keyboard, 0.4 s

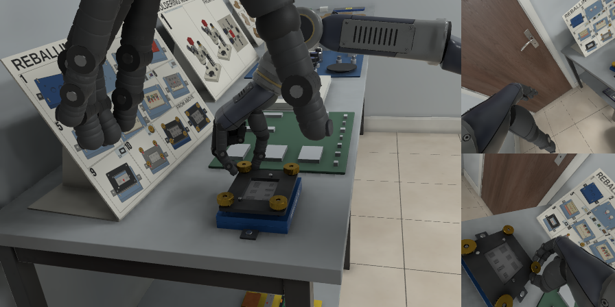R -11 342 710, 1 100 0, -100 1 -9, 20, tips 14 27 124, 23 64 125, 6 60 125, -10 40 66, -21 39 60. L -21 88 247, 0 100 0, 96 0 -29, 96, tips 15 12 123, 21 -106 124, 4 -106 125, -13 -107 122, -28 -104 102. Base. Camera 390, -4 41 91, 100 9 0

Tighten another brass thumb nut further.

R> d2 r1 w2 e33 x20 thumb 2 17 -9 index -1 -9 -4 middle -1 -10 -5 ring 0 0 -5 little 1 0 -5
